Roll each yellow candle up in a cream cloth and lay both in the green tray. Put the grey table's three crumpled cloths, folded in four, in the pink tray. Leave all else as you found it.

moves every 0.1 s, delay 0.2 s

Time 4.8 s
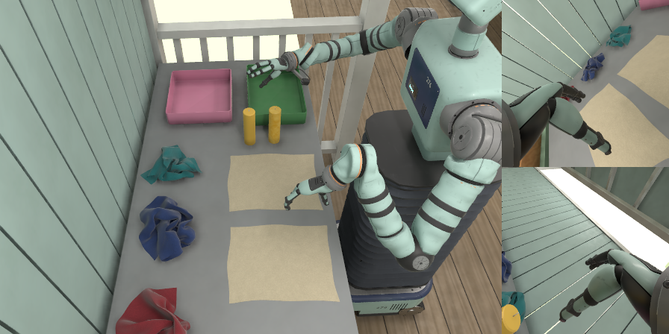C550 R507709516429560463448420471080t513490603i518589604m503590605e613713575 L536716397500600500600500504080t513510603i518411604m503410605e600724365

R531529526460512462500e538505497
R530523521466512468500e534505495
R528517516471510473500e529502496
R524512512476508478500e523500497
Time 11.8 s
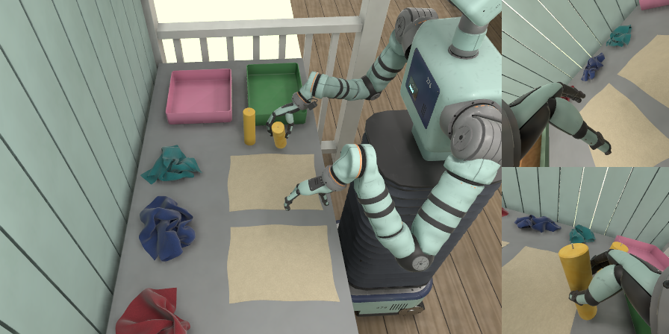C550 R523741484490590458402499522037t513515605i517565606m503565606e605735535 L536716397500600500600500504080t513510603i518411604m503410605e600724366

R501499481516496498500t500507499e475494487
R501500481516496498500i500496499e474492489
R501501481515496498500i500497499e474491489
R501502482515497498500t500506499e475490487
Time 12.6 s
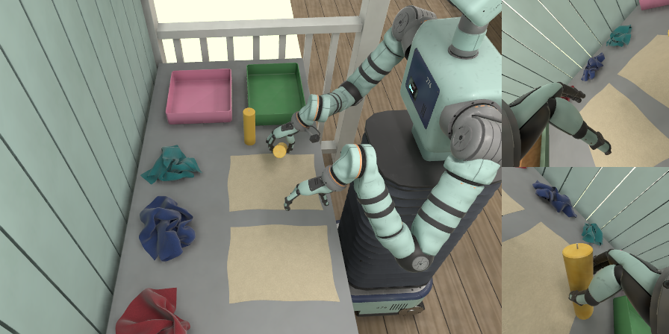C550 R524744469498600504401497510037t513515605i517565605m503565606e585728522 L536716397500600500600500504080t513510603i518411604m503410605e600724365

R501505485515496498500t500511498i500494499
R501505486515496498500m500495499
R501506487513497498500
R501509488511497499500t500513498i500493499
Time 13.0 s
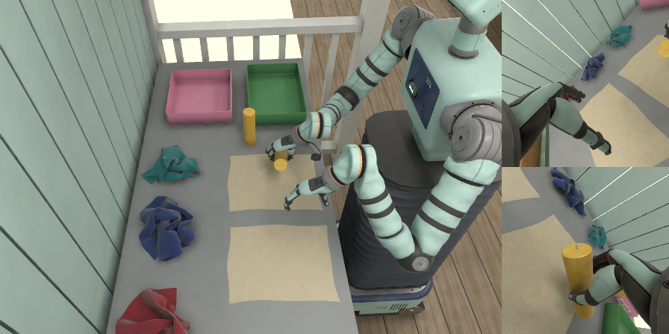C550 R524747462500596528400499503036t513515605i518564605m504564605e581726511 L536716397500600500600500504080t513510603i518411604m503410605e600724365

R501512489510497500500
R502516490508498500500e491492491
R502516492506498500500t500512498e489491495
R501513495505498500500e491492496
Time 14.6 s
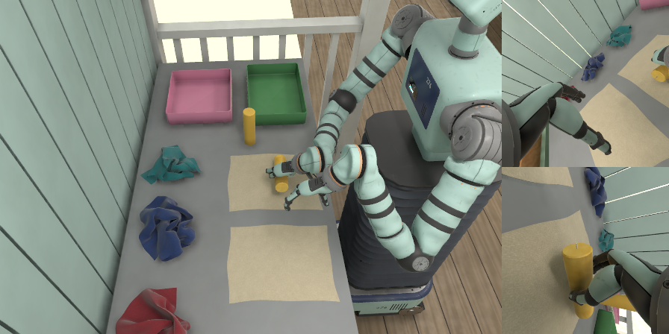C550 R524757455499587550400500498036t513515604i518564605m504564605e576721503 L536716397500600500600500504080t513510603i518411604m503410605e600724365

R501500500503500500500
R501503500505499500500e494495496
R502505500507498501500e491492496
R501506500509498501500e491490493
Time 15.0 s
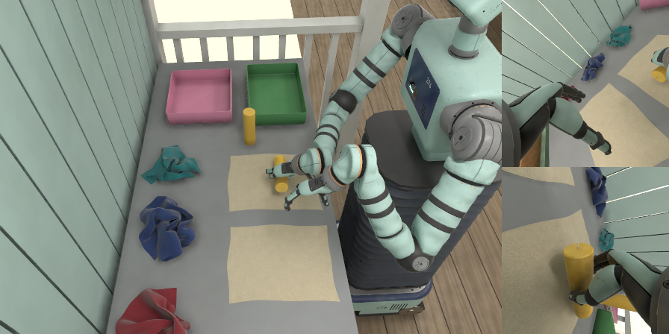C550 R524758455499585553400500497036t513515604i518564605m504565605e575720502 L536716397500600500600500504080t513510603i518411604m503410605e600724365

R501506499508498500500e493490490
R501506500507499500500e495493491
R501504501e495495495
R501502501e495496498
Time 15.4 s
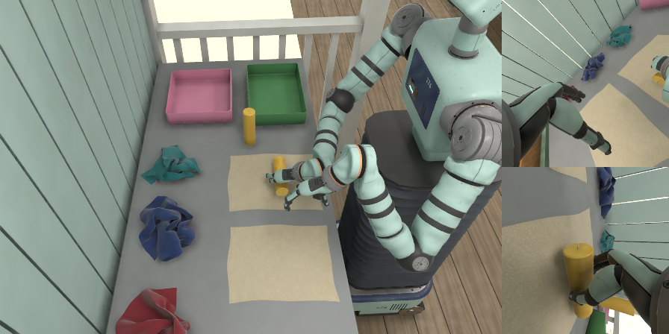C550 R524762455496577564400500494036t513515604i518564605m504565605e572716499 L536716397500600500600500504080t513510603i518411604m503410605e600724365

R501502501e496495499
Re496496499
hold
hold
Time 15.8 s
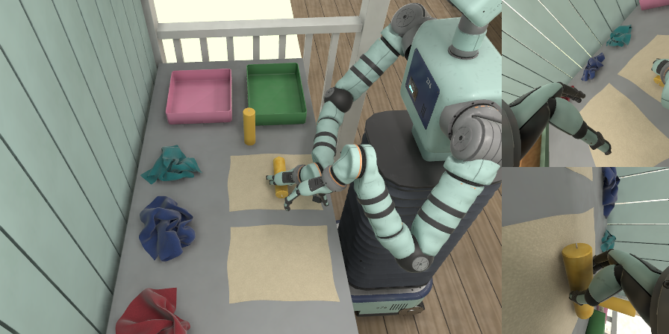C550 R524764455496577564400500494036t513515604i518564605m504565605e571714499 L536716397500600500600500504080t513510603i518411604m503410605e600724366

hold
R501499501t500506499i500497499m500497499
Rt499500500i500499500m500499500
Rt500499500i500501500m500501500
Rt500499500i500502500m500502500
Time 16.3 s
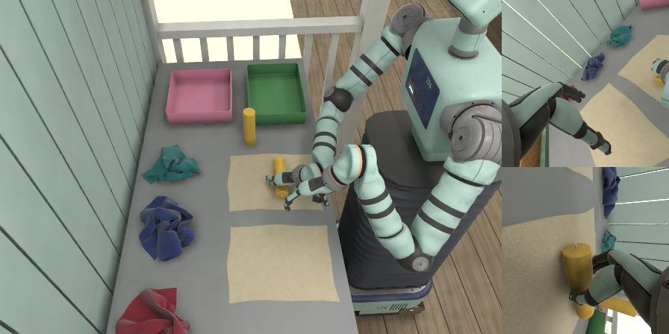C550 R524764455496577564400500494037t513515604i518565605m504565605e571714499 L536716397500600500600500504080t513510603i518411604m503410605e600724365

Rt500498500i500503500m500503500
Rt500498500i500503500m500503500
Rt500492500i500508500m500508500
Rt500492500
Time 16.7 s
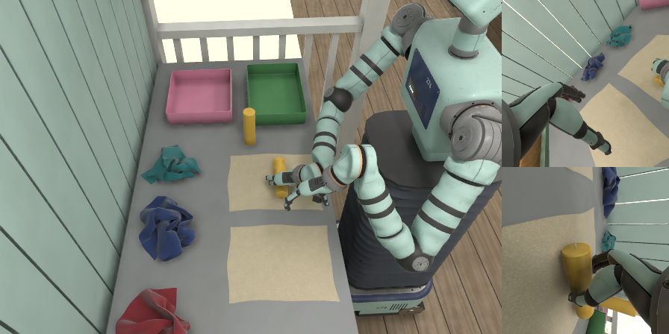C550 R524764455496577564400500494042t513513605i518567605m503567605e571714499 L536716397500600500600500504080t513510603i518411604m503410605e600724365

hold
hold
hold
hold
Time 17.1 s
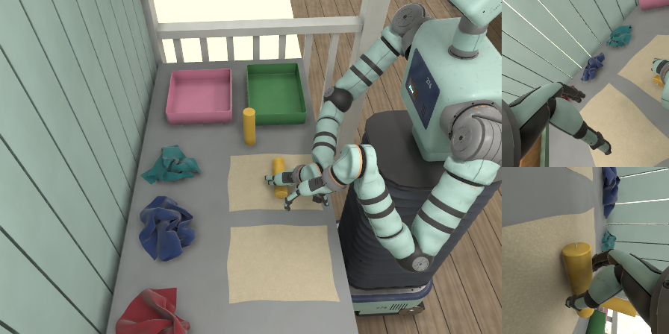C550 R524764455496577564400500494057t513505605i518574605m503574605e571714499 L536716397500600500600500504080t513510603i518411604m503410605e600724365

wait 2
R501490501498500500500 L503505507t500495501i500505501m500506500
R501481501495500500500 L506513513t500489501i500511501m500511500
R501474502492500500500 L509520520t500489501i500512501m500512500
R501472503490500499500 L511526526500501500500t500488500i500511500m500512500
R503479505488499499500e497502519 L511530530500503500500t500489500i500511500m500512500
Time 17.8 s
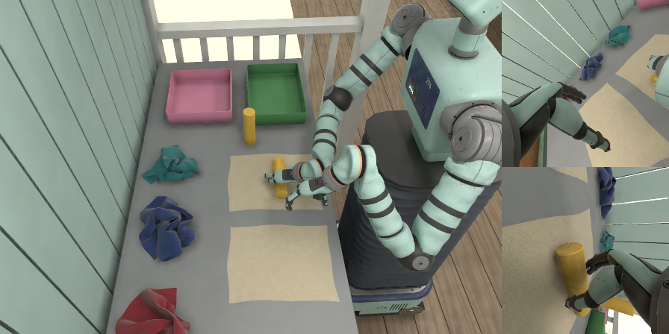C550 R524758455496580560400500494057t513504605i518575605m503574605e571716503 L538720400500600500600500504071t513503605i518420606m503418605e604728369

R505489509487499499500e498503525 L511530532500504500500t500496500i500502500m500502500
R513496518486499499500e505509536 L511530534500504500500t501482498i500511499m500506499
R521499528485499499500e512513548 L510530534501504501500t500496500i500503500m500503500
R527501537484499499500e518512557 L510529532501504501500t500487498i500509499m500507499
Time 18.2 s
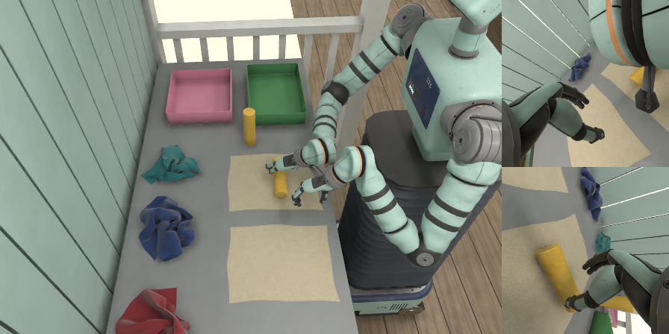C550 R526752457497590543400500493057t513504605i518575605m503574605e571718515 L542734413501600499600499500050t513492605i518429606m504429605e611731373

R531502540484498498500e522507562 L509528529500504500500t499505500i500498500m500501500
R529502537485498498500e521499560 L508527524500503500500
R524503531486499498500 L506525518501503500500
R519507521489499498500 L505522512
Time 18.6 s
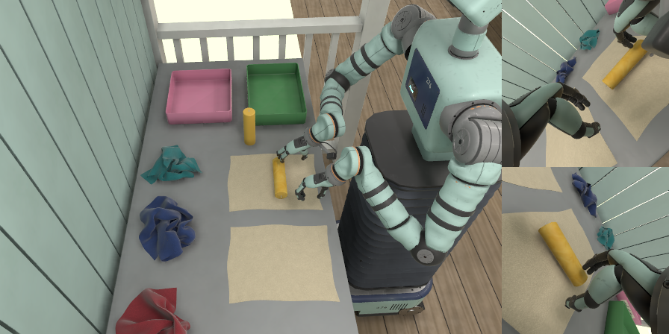C550 R536752470497597522400500490057t513504605i518575605m503574605e577722535 L545746426500600499600500495034t513482604i518436605m504434605e614733374

R514511514493499499500 L504520509
R510515511496499499500 L503518507
R508517509496499499500 L503516505
R506516506 L503512503e499498496
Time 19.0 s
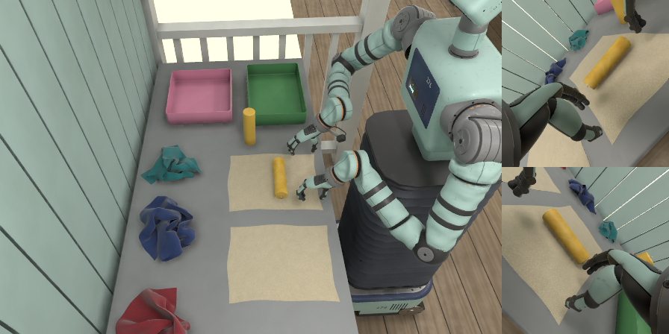C550 R544756480499600505401499488057t513504605i518575605m503574605e585719553 L547757432500600500600500492043t512489604i518433605m504433605e616733374

R504512503498500500500 L502507501e498498496
L501503500
R501501500499500500500
hold
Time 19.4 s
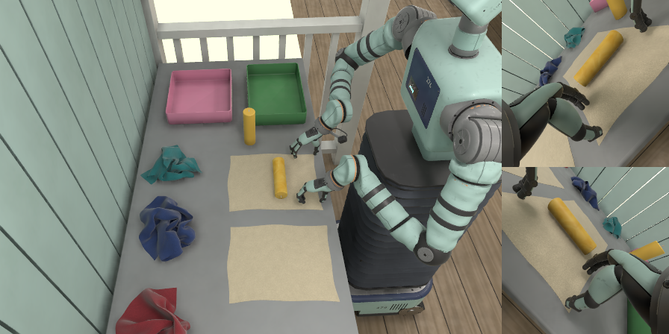C550 R547763483500600501401500487057t513504605i518575605m503574605e589718558 L548763434500600500600500492043t512489604i518433605m504433605e616733374

hold
R501498500
hold
L501497500
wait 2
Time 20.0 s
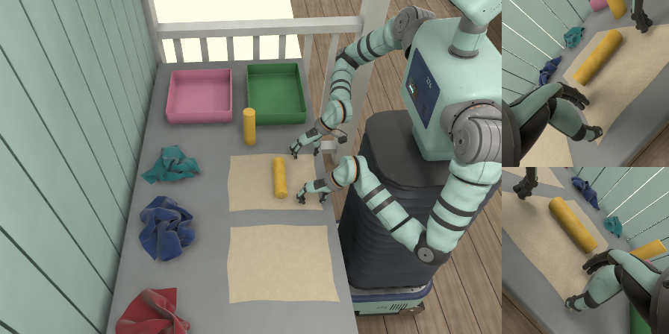C550 R547764483500600500401500487057t513504605i518575605m503574605e589718559 L548764434500600500600500492043t512489604i518433605m504433605e616733374

hold
R501500499t500505500i500494500m500495500 L501499500
R500501499 L501501500
R500502499t500505500i500495500m500495500 L500503500
R500503499t500504500i500497500m500499500 L499503500
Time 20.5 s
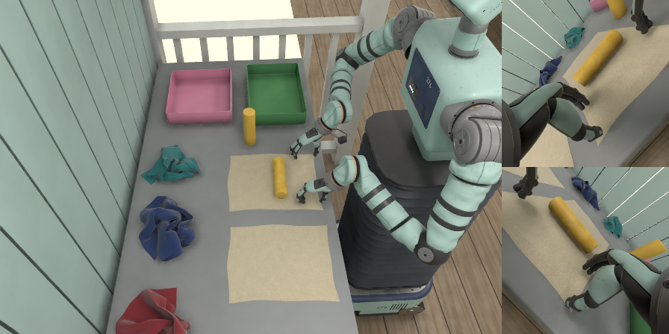C550 R547764483500600500401500487052t513507605i518572605m503572605e589718558 L548763434500600500600500492043t512489604i518433605m504433605e616733374

R500503500t500515498i499491499m500495499 L500503500
R500503500t500502500i500498500m500499500 L500504500500501500500
R501502499500500499500t500498500i500502500m500499500 L500503500
R501501499 L500501499
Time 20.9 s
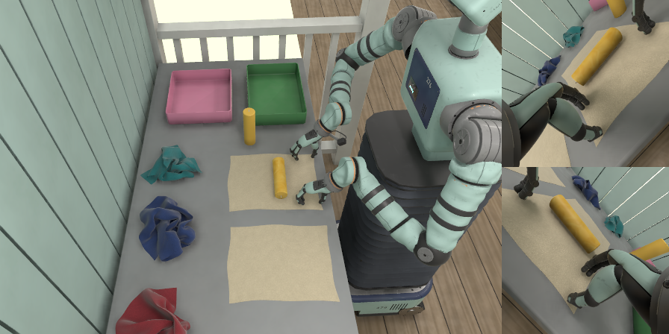C550 R546766482500600500401500487041t513513604i518566605m504569605e589718558 L548765434500600500600500492043t512489604i518433605m504433605e616733373

hold
L501499500
hold
hold
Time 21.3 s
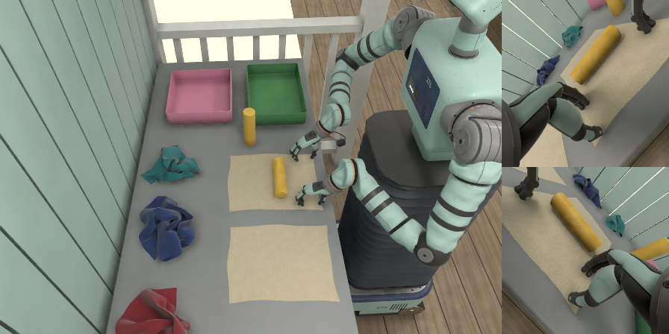C550 R546767482501600500401500487043t513512604i518568605m504567605e589718558 L547767434500600500600500491043t512489604i518433605m504433605e616733373

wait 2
R501500500500500502500 L501499500500500502500
R501500500500500503500e499499501 L501500500500500503500
hold
Rt500499500
hold
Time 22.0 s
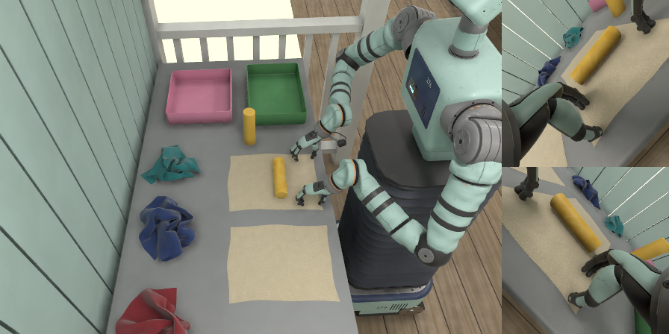C550 R546767482498600500401498487043t513512604i518568605m504567605e589718558 L548767434498600500600502491043t512489604i518433605m504433605e616733372

Lt501500501
Rt500502500i500497500m500497500 Lt501497500i500503500m500502500
R500500500t500505500i500495500m500495500 L500500500t500495500i500505500m500504500
R498500500 L498500500i500505500m500504500
R497501500i500495500m500495500 L497500500t500495500i500505500m500504500
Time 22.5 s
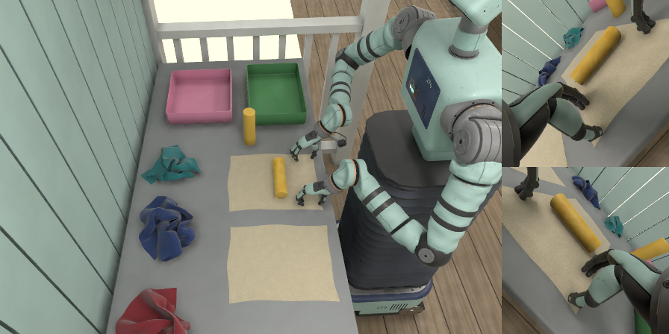C550 R546767482498600500401498487041t513512604i518566605m504566605e588718558 L547767434498600500600502491042t512488604i518434605m504434605e616733373

R497501499t500504500i500496500m500495500 L497500500t500495500i500505500m500504500
R497500500i500496500m500495500 L497500500i500505500m500504500
R496501500t500505500i500496500m500495500 L497500500t500496500i500505500m500504500
R496501500i500496500m500495500 L497500500t500496500i500505500m500504500
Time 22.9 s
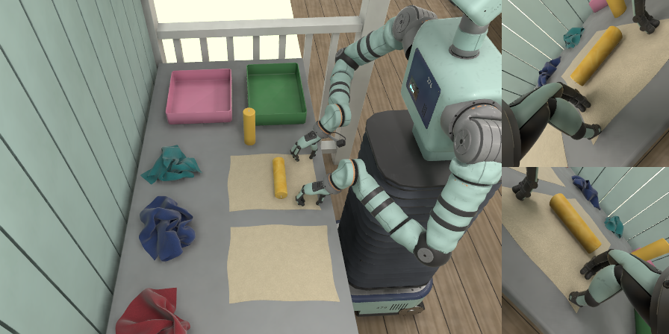C550 R545767482499600500401499487033t512514604i518560605m504560605e588718558 L546767434498600500600502491032t512484604i518441605m504439605e615733373

R497501500t500505500i500496500m500495500 L498500500t500496500i500505500m500504500
R497501500i500496500m500495500 L498500501t501495500i500505500m500504500
R496501500t501506500i500496500m500495500 L497500501i500505500m500504500
R496501500t501506500i500496500m500495500 L497500500t501495500i500505500m500504500
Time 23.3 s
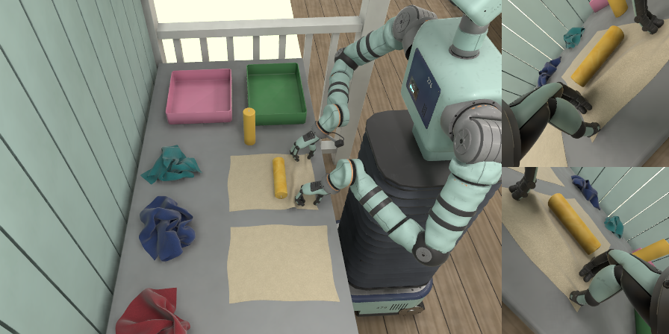C550 R544767482499600500401499487026t512516604i518556605m504553605e587718557 L545767434498600500600502491023t512481604i518447605m504444605e614733373

R497501500t501506500i500496500m500495500 L497500500t500495500i500505500m500504500
R497501500t501506500i500496500m500495500 L497500500t500495500i500506500m500504500
R497501500t500507500i500495500m500495500 L497500500t500495500i500506500m500504500
R497501499t500507500i500495500m500495500 L497500500t500495500i500506499m500504500
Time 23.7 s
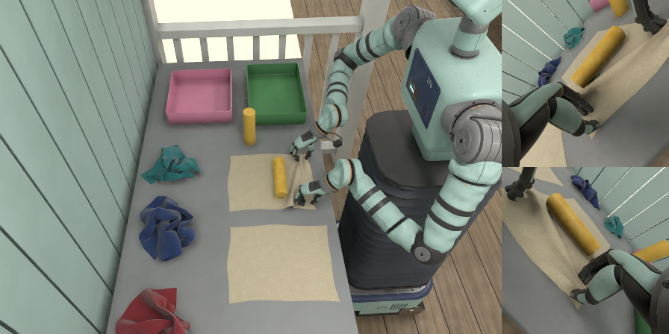C550 R543766482498600500401498487018t512519605i518551605m504548605e586717557 L544767434498600500600502491014t513477604i518452606m504448605e613732374

R497501500t500507500i500495500m500495500 L497500500t500495500i500507498m500504500
Rt501508500i500495500m500495500 Lt500495500m500504500
Rt501508500i500495500m500495500 Lt500494500m500504500
Rt501508500i500494499 Lt500494499m500505500
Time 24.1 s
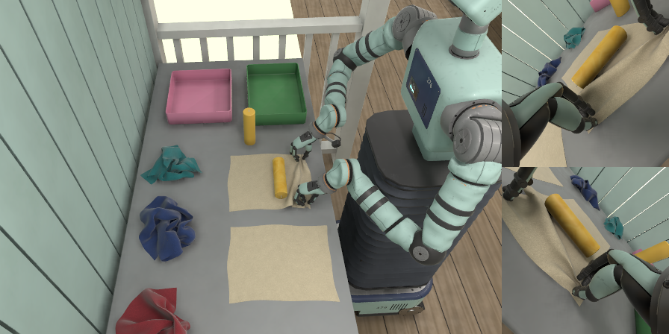C550 R541766482498600500401498487006t512525605i518545605m504542606e586717557 L543767434498600500600502491002t512472605i518460605m504454605e612732374

Rt500509499i500495498 Lt500493499m500505500
R500502500t501512497i499494498m500496498 Lm500505500
Rt503528488i498484492m501491494 Lt501491497i499504498m500502499
Rt506540476i496475485m502486490 Lt503475489i498515493m500507496
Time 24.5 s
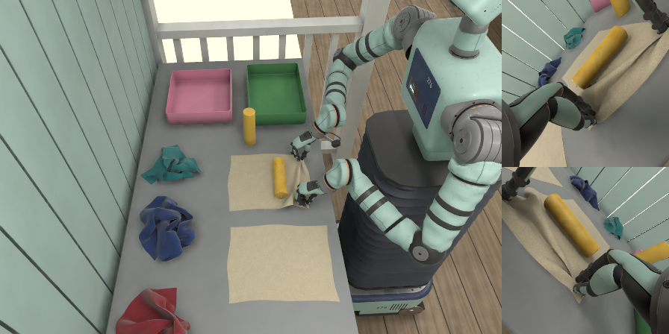C550 R541766482498600500401498487000t512529606i518541605m503540607e586717557 L543766434498600500600502491000t512469605i518460605m504459605e612732374

Rt506541473i497473483m502485490 Lt506462478i496524486m501511492
Rt506537475i497478485 L500500500t507460474i496526483m502512492
Lm502512492
Ri497479485 Lt508463475m502514492
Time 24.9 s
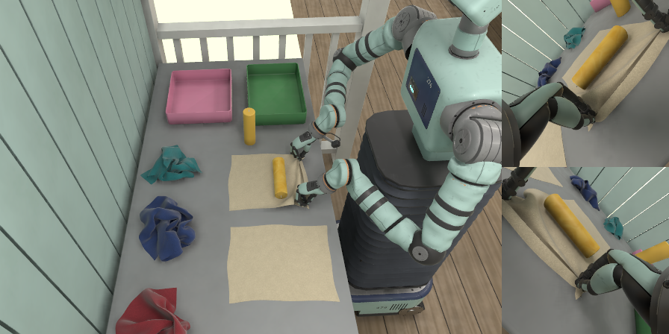C550 R541766481498600500401498487000t512537603i517535603m503539606e586717557 L542767434498600500600502491000t511466604i517462604m502461605e612732374

Lt508471479i497517487
Lt507473480
Lt507473481
Li497517488
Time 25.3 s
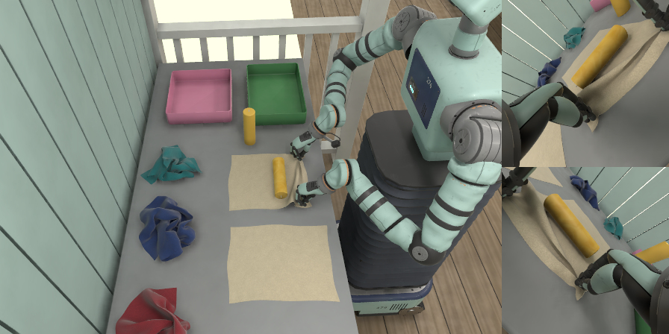C550 R541766482498600500401498487000t511539603i517535603m503540606e586717557 L542767434498600500600502491000t511456600i517469601m503462604e612732374

hold
hold
hold
Li497519486
hold
hold
Li497518487
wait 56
Li497517488
hold
hold
Li497518487
hold
hold
Li497518487
hold
hold
hold
hold
hold
hold
hold
R501501500 Lt507476482i497517488m501511492
R500500500 Lt504489493i499504497m500501498
R500499500 Lt502516503i501483504m500482502
R500498500 Lt501532505i502465505m499476501
R500497500 L502499500t501534505i501471504m499473501
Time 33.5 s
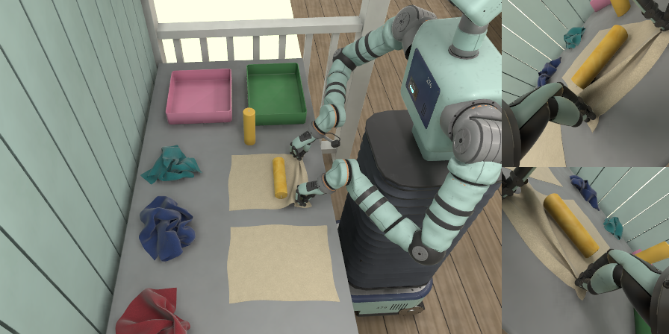C550 R541766482498600500401498487000t510541602i517535602m503539606e586717557 L542767434498600500600502491000t511455599i517465602m503458604e612732374

R500496500t507528479i497481487 L504499500i501475504m501481500
R501496500 L505500499i499485499m501489499
R500496500 L504500499i499489499m501497500
R500496500t507527480m502485490 L504499500i499490499m500500501
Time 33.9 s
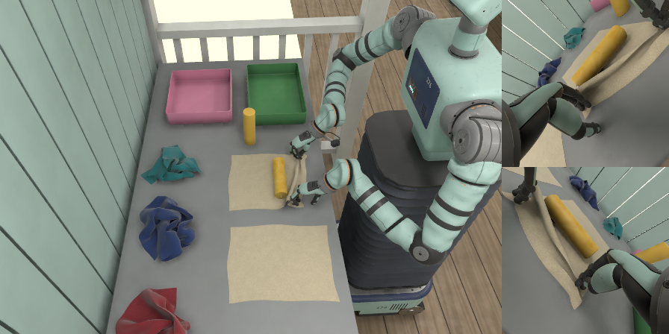C550 R541765482498600500401498487000t511544600i517533602m503539606e586717557 L543767434497600500600503491039t512487604i518437605m503432605e613733374

R500496500 L504499500t500502501i500498500
R500496500 L504499500t500503501i500502501
R500496499t502499501i500502501m501500498 L505500499i500504501m500501500
R501496499 L505500499
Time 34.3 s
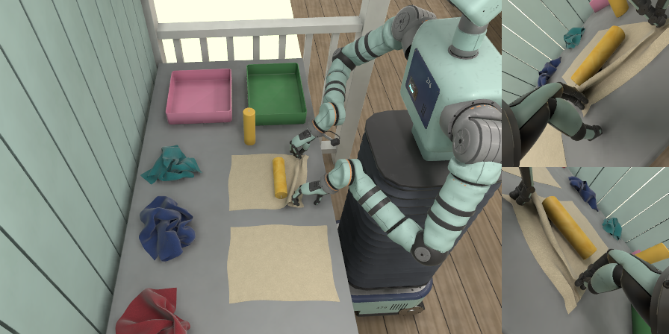C550 R540764482498600500401498487000t511544600i517533602m503539606e585717557 L545767434498600500600502491044t512488605i518430605m503432606e614733373

R501496500t502501500i500501499m501498497 L505500499
R500496500t503510496i500494495m501493495 L504500499
Rt503512494i500493495m500492495 L504500500t500503500
R501497500t501504499i502497499m500494497 L505500500
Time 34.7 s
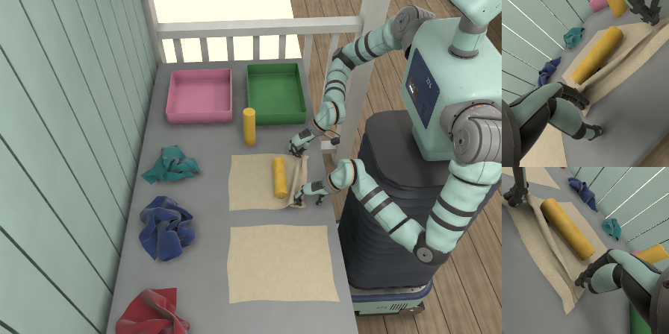C550 R540763482498600500401498487000t511545600i517535602m503543606e585717557 L546767434498600500600502491043t513488605i517432606m503432606e616733373

R501496500t501496502i503502502m501497499 L505500499
Rt500493503i503504503m502499500 Lt501503500
hold
Rt498492503i500503502m501500500
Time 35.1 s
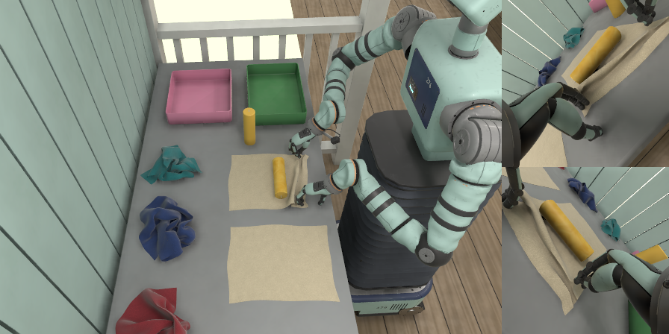C550 R540762482498600500401498487000t512544601i520538604m503542606e585717557 L548767434498600500600502491044t513489605i517432606m503432606e617733373

Rt498492502i501502501m500500499
Rt497493502m499500500
hold
Rt497494501
Rm501500500
hold
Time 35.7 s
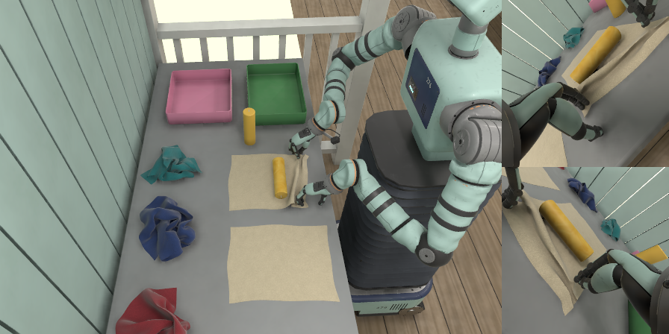C550 R540762482498600500401498487000t512542601i521539605m503541606e585717557 L547767434498600500600502491044t513489605i517432606m503432606e617733373

Rt497495501i501501500
R500499499t497496501 Lt500502500
Ri501501500
Rm500499499 Lt500502500
Lt500501500
Lt500501500
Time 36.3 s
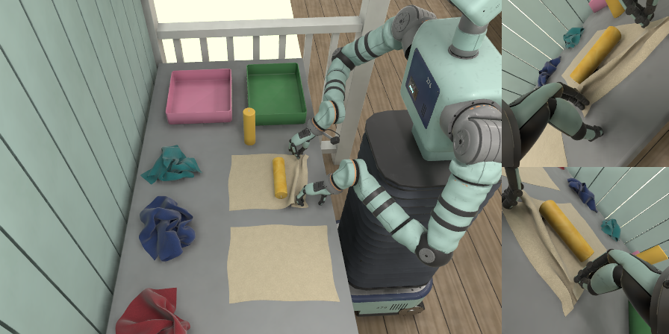C550 R540762481498600500401498487000t512542601i521539604m503541605e585717557 L548767434498600500600502491044t513489605i517432606m503432606e617733373

Lt500501500
R502500500t496493502i501504502m500503501 Lt499501499
R504502500500500499500t496482503i503513504m499512502
R504502500t496470503i503525503m499522501
Rt497470501i499527500m499522500
Rt500480500i498519499m501515499 Lt500499501
Rt502490500i498513498m501511499
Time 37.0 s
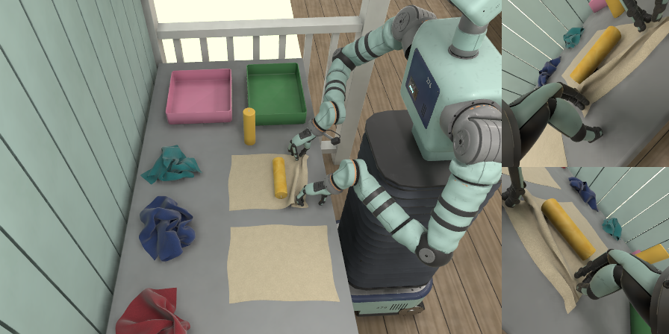C550 R541763481499600500401499487022t508521604i524556608m502557607e585717557 L548767434498600500600502491045t512490604i517432606m503432605e617733373

Rt502497500i498505498
Rt502499500i497501499 Lt501499500m501501499
hold
Lt501499500
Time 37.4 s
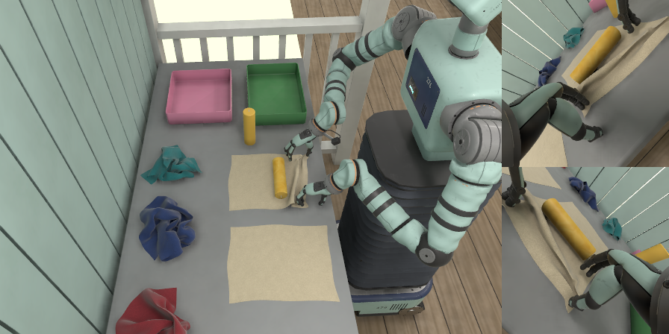C550 R541763481499600500401499487050t510508604i521572607m503570606e585717557 L548767434498600500600502491045t512490605i517432606m503432605e617733373

Rt501500501 Lm500499500
Lm499499501
Ri499500499
Rt502501500m501500500 Lt501498500
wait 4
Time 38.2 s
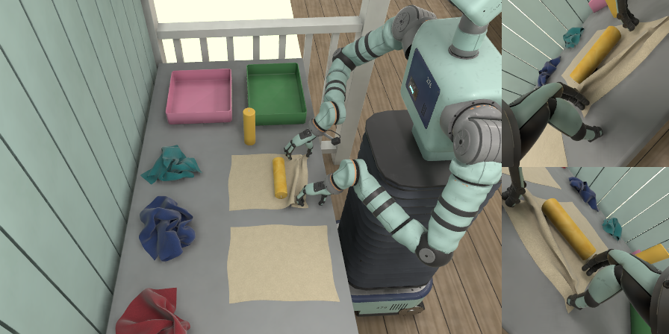C550 R541763481499600500401499487050t513508605i518571605m504571606e585717557 L548767434498600500600502491044t512490604i517432606m503432605e617733373

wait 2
R501500500
R501501500
R501503499
R500504499e497498500 Lt501497500m501501499
R500504500
R500504501
